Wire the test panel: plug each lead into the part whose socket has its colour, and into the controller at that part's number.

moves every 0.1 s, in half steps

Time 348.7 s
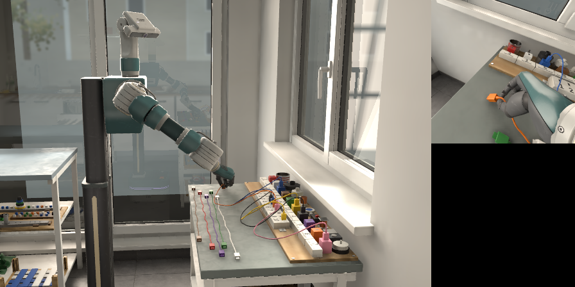C512 R515657743498592539599497514000t516539622i517554623m507544570r490540562l479539556e493593640

Rt500500501i500500501m500500497l500501498
Rt499495502i499507502m500500502r500501504l500500503
Rt499494502i498508502m500501504r500501504l500500503
Rt499491501i498510501l500500503
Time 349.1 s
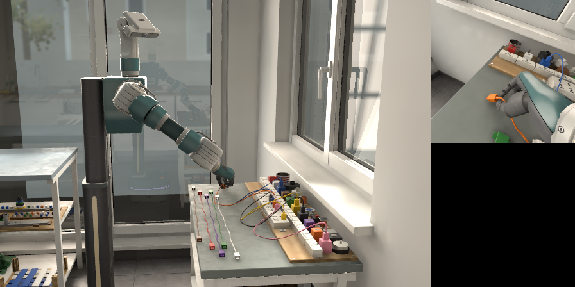C512 R515657743498592539599497514004t515533624i515561626m507544572r490541564l479540558e493593640

Rt500494500i499506500m500500502r500500502l500500502
hold
Rm500499501r500499501
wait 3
R496500500
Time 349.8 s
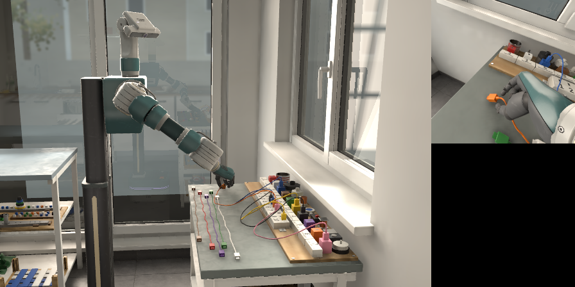C512 R515657743498592539599497514011t515529624i515565625m507544574r490540566l479540560e493593640

hold
hold
hold
R496500506502506500500
R495500512504510500500
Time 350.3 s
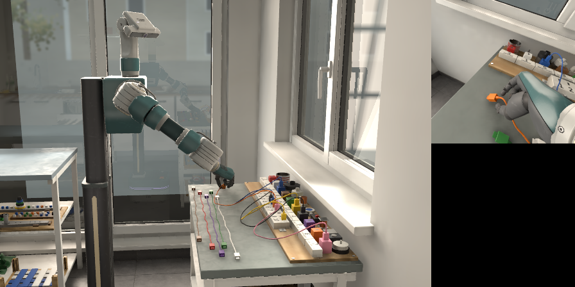C512 R515657743498592539599496513011t515529624i515565625m507544574r490540566l479540560e493594641

R493500518502508500500
R495502516
R499500510
hold
